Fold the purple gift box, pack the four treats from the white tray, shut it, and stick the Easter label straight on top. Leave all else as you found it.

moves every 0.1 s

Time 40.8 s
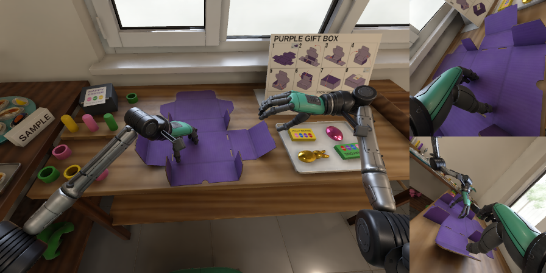C549 R551594345439578510421438501073t515502624i521591625m504591625r487591622l472593608e585588265 L483621339503600498438500421080t523497626i521404626m504399625r487399622l472400604e416589257 E497540

R499501502 Lt492506499
Li500498499
Lt492507499
Li500498500
hold
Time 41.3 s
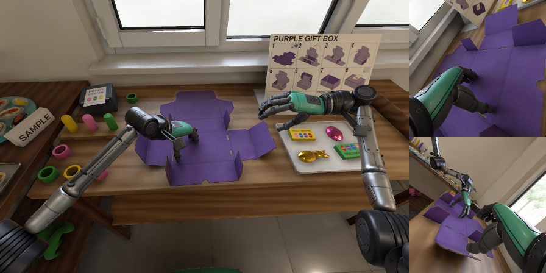C549 R551595345439579510421439501073t515502624i521591625m504591625r487591622l472593608e585588265 L483621340503600498438500422082t523498627i521401626m504400625r487399622l472400604e416589257 E497540

Lt492508498
R498500501
R497500501
hold
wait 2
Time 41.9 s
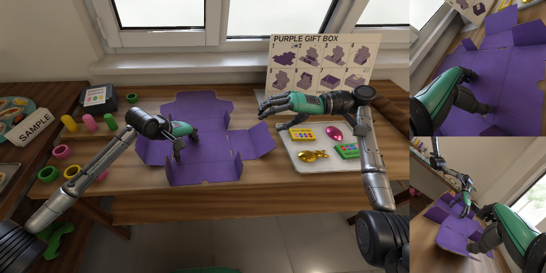C549 R551595345439579510421439501073t515502624i521591625m504591625r487592622l472593608e585588265 L484621340503600498438500422083t523498626i521400626m504400625r487399622l472400604e416589257 E497540

R503515506500499500500 L497516499
R506529510500498500500 L499515499
R501538509499498500500 L499515499m500499501
R490537505499498500500
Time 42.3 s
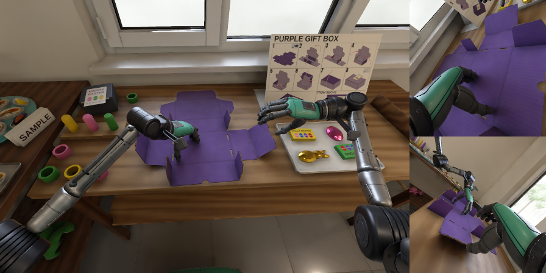C549 R552604347439578509421438500073t515502624i521591625m504591625r487592622l472593608e584587267 L484621340503600498438500421084t522501626i521400626m503402624r487399622l472400604e417589257 E497540

R478530500 L497514498
R471521499
R471514498
R475509499
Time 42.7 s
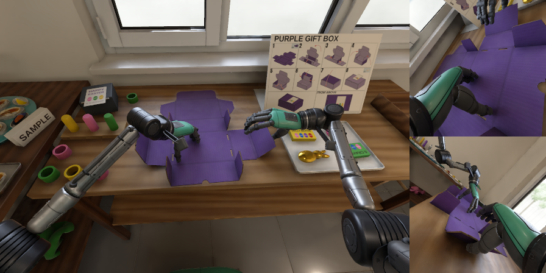C549 R542613346439578508421438499074t515502624i521591625m504591625r487592622l472593608e579590266 L485621340503600499438501421085t522501625i521400626m503403625r487399622l472400604e417589257 E497540

R480497499
R484485500t501501500
R483476500t501503501
R478472500t501504501
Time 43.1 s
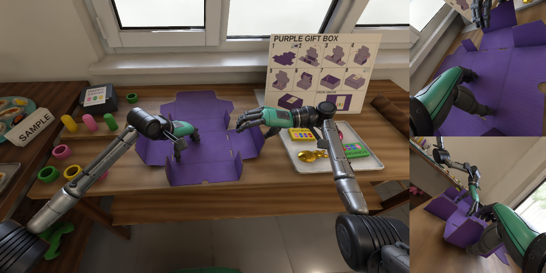C549 R535608346439579508421439499077t514498624i521591625m504591625r487592622l472593608e577592265 L484621340503600499438501421085t521502625i521400626m503403625r487399622l472400604e416589257 E497540

R472470499t501506501
R473474498t502509501
R495491500t502510501
R523508504t502510501 L497512498
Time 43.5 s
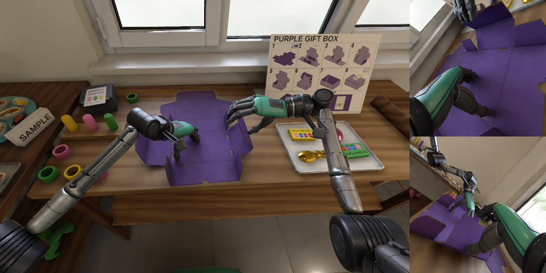C549 R528599345439579508421439499075t514501624i521591625m504591625r487592622l472593608e575592265 L485621340503600499438501421087t519503625i521400626m503402625r487399622l472400604e417589257 E497540

R542508506 L497502498
R545496506 L497489498499500500500t496497500i500504500m501499501r500507500l500506503
R536475504t501500500 L497476499500496495500t498482501i500511501m500504501
R522462501500500499500t500496500 L498464500502491490500t501466500i499519501m500510500
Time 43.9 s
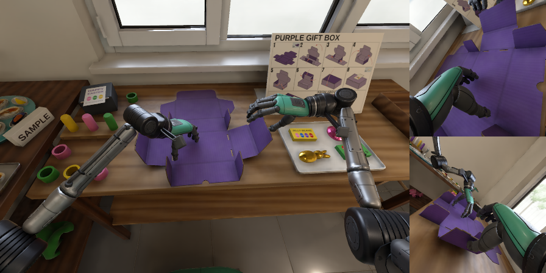C549 R545597346438578508421438499069t516507625i521591625m504591625r487592622l472593608e582588266 L484616339505600499439502420082t515500625i521405626m504401626r487405622l472404606e415589256 E497540

R497468495499501494500t499496500 L495456498503487487500t502456495i499523500m500513500r500502500
R473484492497503489500t499496500 L490450498504486487500t500510499i500497499m500501500r500503500l500503501
R455496492495504486500 L482448499503487487500t499521499i501492499m500502500r500504500
R448500495495504486500 L475451499503487487500t498518501i501498499m500509500r500513500l500511502
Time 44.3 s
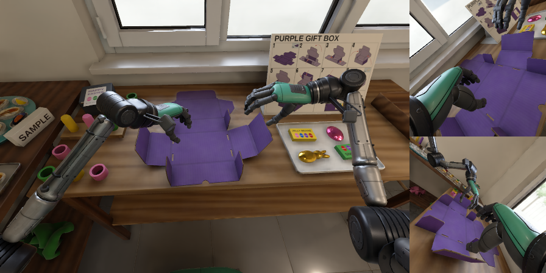C549 R538589344449586507414449504073t515503625i521591625m504591625r487592622l472593608e582588267 L481597339522597506457516411060t516486626i521413626m504408626r487408622l472408608e412589253 E497540

R461502497497503490500 L479467499502491491500t499506499i500501499m500506500r500506500l500504501
R483501499 L490486499501496496500t500504500i500498500m500499500r500499500l501500500
Li500494500
hold
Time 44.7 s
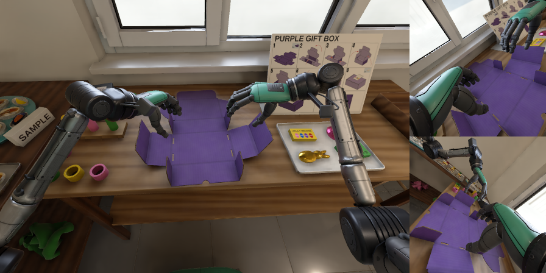C549 R528589344458590506410457507073t515502625i521591625m504591625r487592622l472593608e580589267 L476589338530595511466521408067t515494625i521412626m504412626r487412622l473410609e409588251 E497540

hold
hold
R482503497499501495500 L485486498501495495500
R464507496497503490500 L470475497502491491500
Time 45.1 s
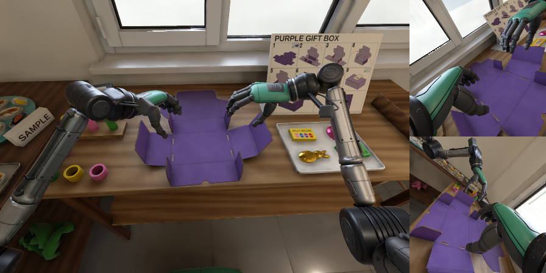C549 R526590343459591506409459508074t515502625i521591625m504591625r487592622l472593608e579589267 L474587338531594512468522408069t515495625i521411626m504411626r487411622l473410609e408588250 E497540

R452513496496504486500 L455476495503488488500
R453521497496504485500 L448488493503487487500
R461531498496504486500 L444500491503487487500
R471539499496504486500 L445509491503487487500e493508448
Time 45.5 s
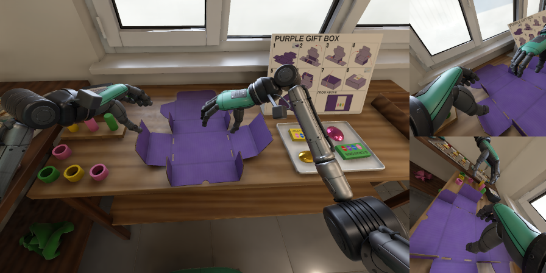C549 R509598342479598502403479515074t515502625i521591625m504591625r487592622l472593608e573589270 L455581336544587523489530405069t515495625i521411626m504410626r487411622l473410609e401589235 E497540

R483541500496504486500 L452523491503487487500
R491538500496504486500 L460536491503486487500
R497533500497503490500 L470547494503486487500
R499528500499502494500 L479552497503486487500
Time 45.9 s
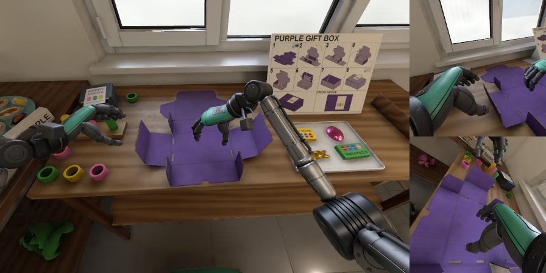C549 R505614341497600497402498520074t515502625i521591625m504591625r487592622l472593608e569589271 L438593333554576536513535407069t515495625i521411626m504410626r487411622l473410609e405594214 E497540

R501524500500501497500 L492550502503487488500
R500521500 L504544505503488489500
R501519500 L514533507502492493500
R500517500 L517522506501496497500
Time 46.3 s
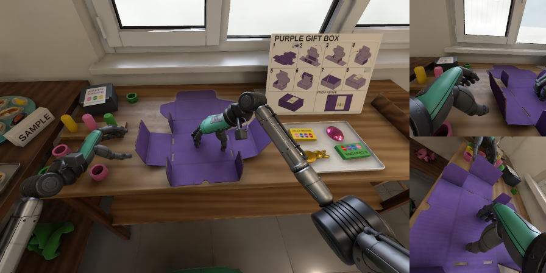C549 R504621342499600497402499521073t515502625i521591625m505589625r487592622l472593608e569591270 L438610335558566547532535412069t515495625i521411626m504410626r487411622l473410609e417599207 E497540

R502516500m499502501 L512511504
Rt500501500m499503501
R503516500m499504501
Rt500502500
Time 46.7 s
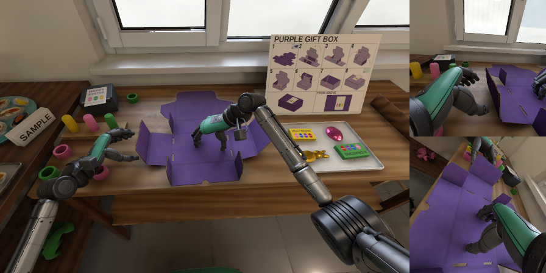C549 R504622343499600498402499521074t515501624i521591625m504589624r487592622l472593608e568590271 L441613336558566548533535412069t515495625i521411626m504410626r487411622l473410609e420601208 E497540

Ri500501500m499505502
Rt499503500m499506502
hold
Rm499507502 L500501504
hold
Rt499503500m498507502 L500502504
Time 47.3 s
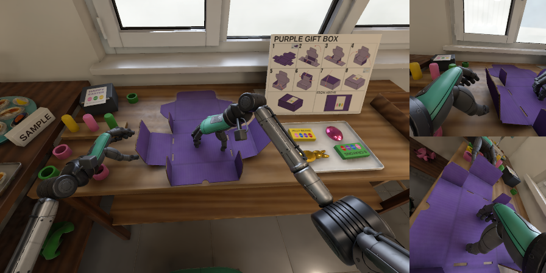C549 R504622343499600498402499521074t515501624i521591625m505589624r487592622l472593608e569591271 L441613337558565548533535412069t515495625i521411626m504410626r487411622l473410609e420601209 E497540

Ri499500500m498508502
Rt499504501
hold
R502516500m498509503 L502504502
Ri501500500 L508511501
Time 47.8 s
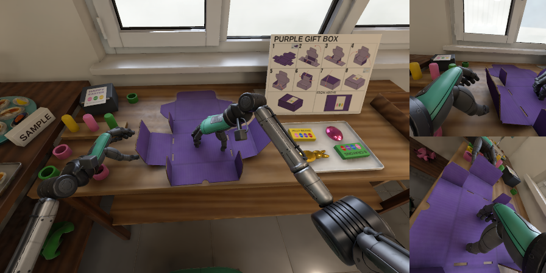C549 R504622343499600498402499521074t515502624i520592625m504590625r487592622l472593608e569591271 L441613337558565548533535413069t515495625i521411626m504410626r487411622l473410609e420601209 E497540

L513515501501499501500
Rm498510502 L516511502504499502500
Rm498511502 L515503503508498504500
Rt499504500 L515500504509498505500
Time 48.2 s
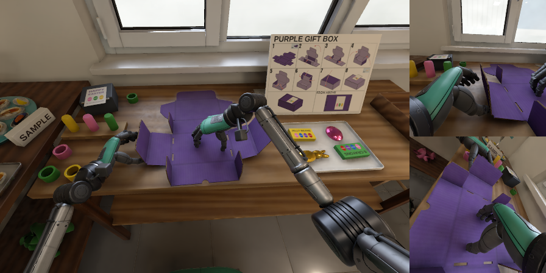C549 R504621343498600499402499521073t515502624i521591625m504590625r487592622l472593608e569591271 L447617337555564553533541415069t515495625i521411626m504410626r487411622l473410609e425602207 E497540

L516496505506500503500
Rm498512501 L518491507497505498500
L519487509488508495500t501501499e508505521
L520488510484509495500e508505527
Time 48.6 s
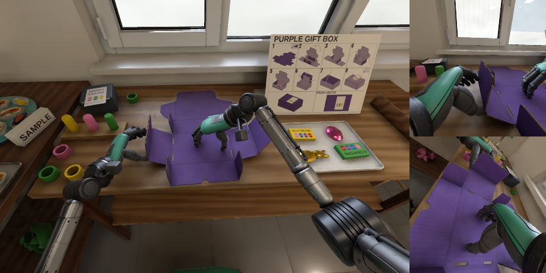C549 R504621343498600499402498521073t515502624i521591625m504590625r487592622l472593608e569591271 L454613339558565549529540413070t514495625i521410626m504410626r487411622l473410609e428603211 E497540

Rm498512501 L521492509484509495500
Rm498513501 L521497509485509495500t502500500
L522500509485509495500i499502500
Rt500504501 L524504509484510495500t505500500i498504500
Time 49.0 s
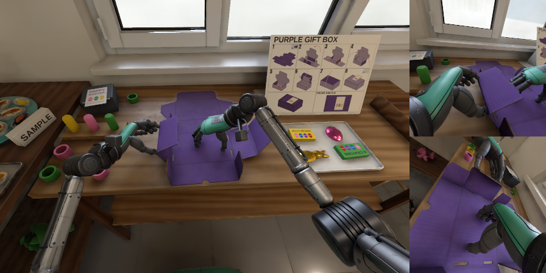C549 R504622343498600499402499521073t514502624i521591625m504590625r487592622l472593608e569591271 L462609341568567530521522405073t512496624i524406625m504410626r487411622l473410609e428604223 E497540

Rm498513501 L525507509485510496500t505500500i497507500
Rm498513501 L523504508489507496500t501500500i498507500
L517501505493504497500i500501501
L507500503t501499501
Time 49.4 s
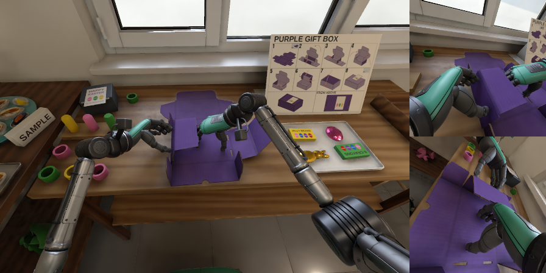C549 R504622343499600498402499521075t516502625i521591625m504593625r487592622l472593608e569591271 L471610342573567512511506401070t515496624i520412625m504410626r487411622l473410609e429603231 E497540

R501512500 L491500501500500502500i501498501
R501500500t499503500i500499500m500504501 L471500497504499506500i501498500
R502485499499499500500t500511500i500494500m501497500r500495500l500496501 L456498493506499511500t499500500
R505467497502497501500t501525498i499486500m501491499 L450490490507501513500
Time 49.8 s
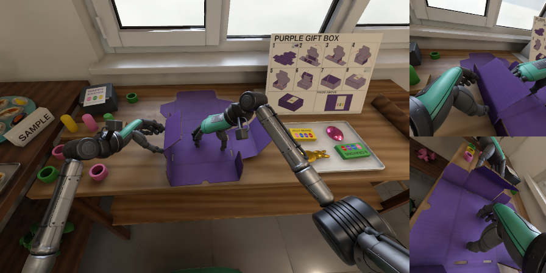C549 R505620341499600497402499521071t515507625i521590625m503596626r487591622l472592608e569590270 L461609339568572515512510401070t516496625i521410626m504410626r487411622l473410609e423602227 E497540

R512453494505495502500t503539493i499478499m501484498l500496501 L457478489506503514500t499506500i500494500m500494500r500494500l500495498
R519451489506494503500t500497500i500499500m500499500r500499500l500497501e515496499 L474467491503506513500t500511500i500489500m500489500r500489500l500491497e475489507
R527455485506494503500t499490501i500502500m500499501r500495500l500492500e519498494 L489458495501508511500
R534463481506493503500t498488502i501500500m500496501r500490500l500487500e524500488 L496451498500509510500
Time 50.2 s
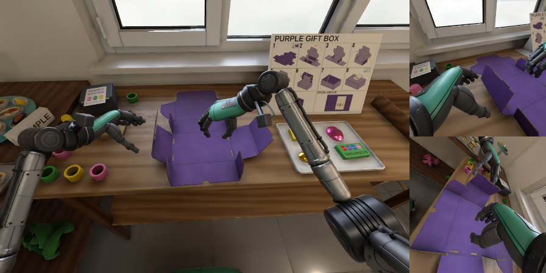C549 R512601338495600505401494513047t516521624i521580626m504587625r487586622l472586609e575589270 L449597336555582515502517402090t515506625i521400626m504401626r487401622l473403606e413598229 E497540

R539470477506493503500t499502500i500491500m500488500r500488500 L503450499499509510500l499497499
R541478471506494503500t500503500i500489500m500488500r500488500l500490500 L518456501499509510500
R538486464506494503500t500503500i500495500m500488500r500494500 L534467504500509510500
R529496456506493502500t500502500i500496500m500495500r500494500 L547482507500509510500
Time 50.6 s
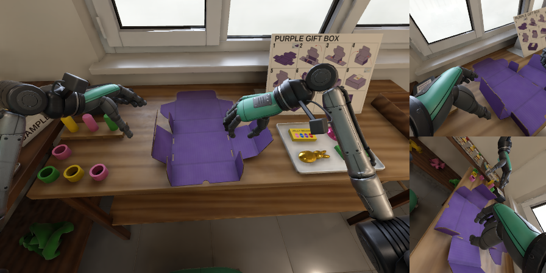C549 R527591328490598515401489504035t515522624i521570625m504574626r487572622l472572609e588590260 L455580336545589509487516402093t515507625i521399626m504400626r487400622l472400605e408591243 E497540

R517508456506493502500t500503500m500495500 L553495509500509510500
R504522466506494503500t501506499i500495499m500498499e507513456 L555504510500509510500
R495530479505494503500t502521494i500488497m500493498 L553511509500509510500
R492531491505493503500t500499500i500500499m500499500 L550520507500509510500
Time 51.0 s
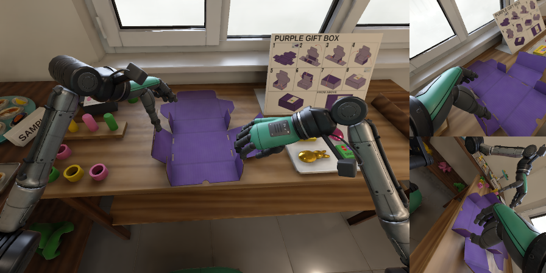C549 R530597314484596522401485494021t516530623i521564624m504568625r487569622l472571609e592594243 L476581340532595503473512405093t515507625i521399626m504400626r487400622l472400605e415588258 E497540

R493525498505494502500t499495501i500504501 L547527506500509510500
R496514500m500502501 L545532505500509510500
L541536504501509510500
L534542503501508510500
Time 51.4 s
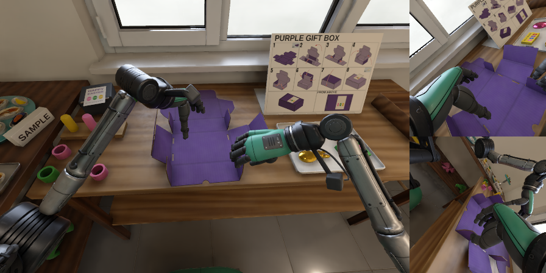C549 R528604313481595526402484488027t515525624i521568625m504568625r487569622l472571609e591595239 L493593342518598499459507409093t515507625i521399626m504400626r487400622l472400605e425587264 E497540

L524545502500508510500
L514545501500509510500
L506540500500508508500
L502534500
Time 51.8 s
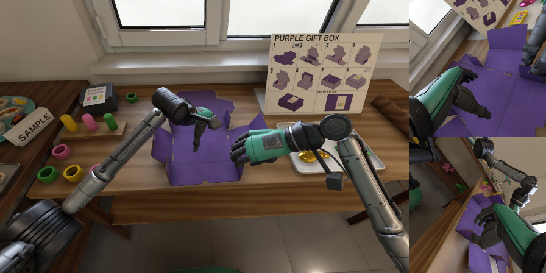C549 R528604313481595526402484488028t515525624i521568625m504568625r487569622l472571609e591595239 L500611343504600498449500414093t515507625i521399626m504400626r487400622l472400605e429588265 E497540

L500528500
L499523500
L499520499
L500518499
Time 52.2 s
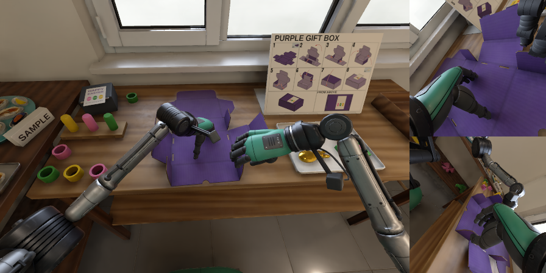C549 R528604313481595526402484488028t515525624i521568625m504568625r487569622l472571609e591595239 L500620343503600498448500415092t515507625i521399626m504400625r487400622l472400605e430590263 E497540

L500515499
R500501500 L499515499
Lt500499500
Lm501498501
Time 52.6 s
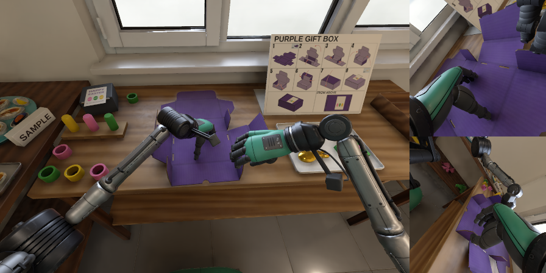C549 R528604314481595526402484488028t515525624i521568625m504568625r487569622l472571609e591596239 L500621344504600501448503415093t515508624i521399626m504401624r487400622l472400605e430591263 E497540

hold
Lt500497500m501496501
Lm501496502
Lt500496501
R501500503 Lm501496502
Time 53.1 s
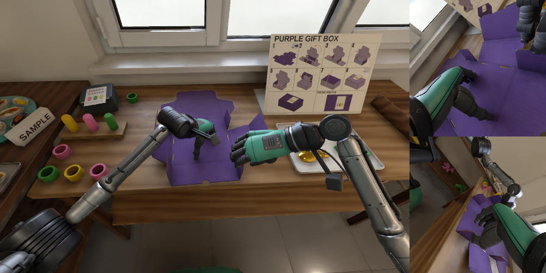C549 R528604314481595526402484488028t515525624i521568625m504568625r487569622l472571609e591596239 L500621344504600501448503415094t515509623i521399626m504401625r487400622l472400605e430591263 E497540

Lm500495502
Lt500495501
hold
Lt500495501m501494501
R501501502t500501500i500498500m500499500r500497500l500498500 Lt500494501
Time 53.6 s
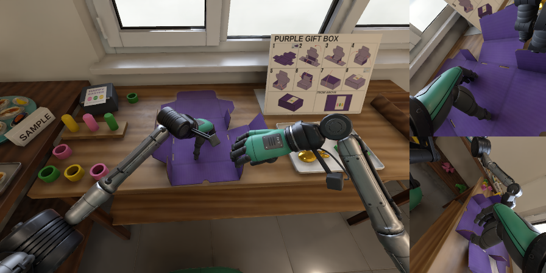C549 R529604314481595526402484488028t515525624i521568625m504568625r487569622l472571609e592596240 L500621344504600501448503415093t515508624i521399626m504401625r487400622l472400605e430591263 E497540

R500506503t500504500i500495500m500495500r500494500l500495500
R498512505i500495500r500494500l500495500 Lt500494502
R496516506t500504500i500495500m500495500l500495500 Lm501494502
R496516506t500503500m500497500
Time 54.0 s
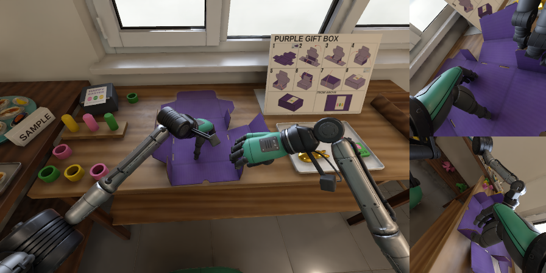C549 R528608315481595526402484488018t515529624i521562626m504563625r487563622l472565609e591596239 L500621344504600501448503415092t515507625i521399626m504401625r487400622l472400605e430591263 E497540

R496516505t500503500 Lm501493501
R497516505t501505499i500496499m500498499 Lt500497501i500499500m500494501
R498512505t500499500i500500499m500499500 Lt500494501i500502500m500499500
Rt500502500i500498500m500499500 Lt500489502i500505501m500502500
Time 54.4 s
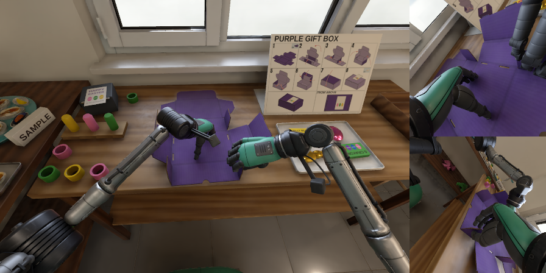C549 R526613316481595526402484488013t515532624i521560625m504561625r487563622l472564609e590597239 L500621344504600501448503415090t515507624i521401626m504401625r487400622l472400605e429591262 E497540

Rt501509498i500496499m500498500 Lt500481503i500509502m500504500
Rt500499500i500501500m500499500r500498500l500498500 Lt500480503m500504501
R500500501t500503500i500497500m500496500r500494500l500494500 Lt500483503
Rt499500501i500498501m500496500 Lt501484503i500501500
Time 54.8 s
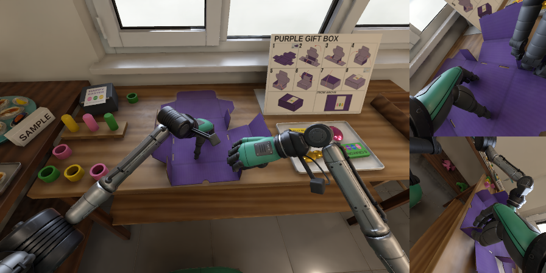C549 R526613316481595526402484488009t515535624i521558625m504558625r487559622l472561609e590597239 L500621344504600500448502415086t514505625i521407628m504401625r487400622l472400605e430591263 E497540

Ri500497501m500496500r500494499l501494500 Lm500504501
Rt500503500i500496500m500495500r500494499l501494500 Lt501486502i500499500
Rt500503500i500495500m500496500r500494500 L499514499498500501500t501487502m500503501
Rt500504500i500495500m500495500
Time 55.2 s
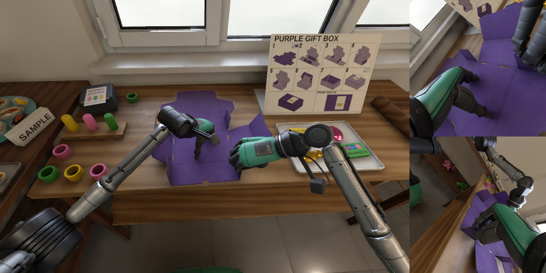C549 R526613316481595526402484488001t515536624i521553626m504553625r487553622l473554609e590597238 L500621344503600500448502415086t515505625i521406628m503401624r487400622l472400605e430590263 E497540

Rt501511497i499494498m500498499r501498499l500497500 Lt501488502i500499500
Rt503526488i499488493m500495496r501495498 Lt501489502m501502501
Rt506538478i498482489m501492494r501493497 Lt501490502i500499500
Ri499482490r501494497 Lt501491501i500498499
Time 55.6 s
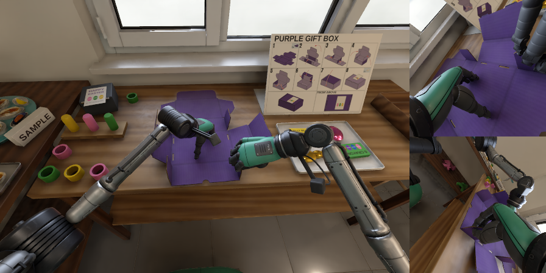C549 R527613316481595526402484488000t515540623i522551624m505552624r487553622l472552610e590597238 L500621344503600500448502415087t515505625i521406628m504401624r487400622l472400605e430590263 E497540

R499498504498498501500t505536479i498480490m501490495r501492497l500498500
R499495507494496501500 Lt500492501
R499492511492497502500t505535480l501498499 Lt500493501m500501501
R499491514490499502500r502491496 Lt500495501i500498499m500500501
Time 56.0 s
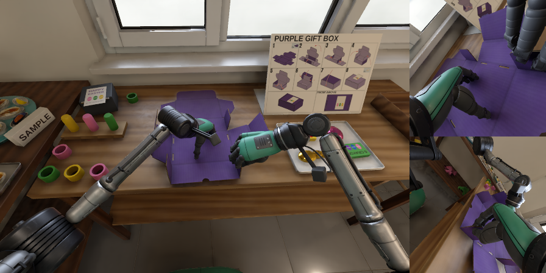C549 R526611318479596518403482485000t515540623i521552625m506552625r487552623l473550609e589596244 L500621344503600500448502415088t514506624i521405627m504401624r487400622l472400605e430590263 E497540

R498491518489500502500 Lt500496501i500497499
R497491522488500503500 Lt501497501
R497492525488501503500 Lt501498500i500497499m501499501
R497494527488501503500 L498514498
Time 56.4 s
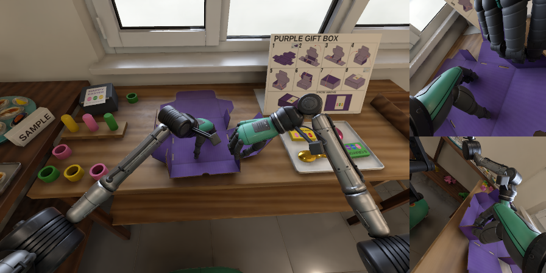C549 R525608325477597500403477488000t517540623i521552625m506552625r487553623l473550609e585593256 L500621344503600500448502415089t514506624i521402626m503401624r487400622l472400605e430590263 E497540

R496498529489501503500 Lt501499500
R496502529490501503500 Li500499500
R496506528492502502500t502534481m499489494r502489495l499500501
R496509526493502500500
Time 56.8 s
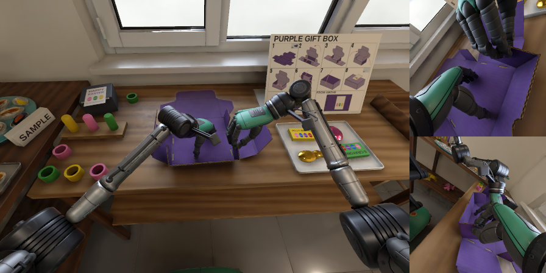C549 R524607334474595486404472492000t518541623i521552625m505553625r487552623l472550609e580589268 L500621344503600500448501415090t514505624i521400625m503401624r487400622l472400605e430590263 E497540

R496513523494501499500 Lt501500500
R497515520495501499500
R497515516t500533481m502487492r501494497
R497514511
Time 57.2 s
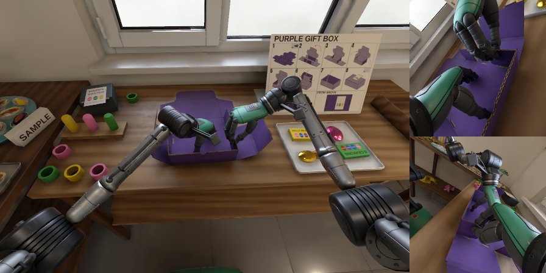C549 R523610340474595480404473494000t518542622i521553625m507554626r488545619l472550610e576584276 L500621344503600500448502415090t514506624i521401625m503401624r487400622l472400605e430590263 E497540

R498508501503501500500t500531483m500486491r500497499
R500500492506501500500
R502495484508501500500m497484490
R502494480510501501500t501526487i499481491m502486492r500499500
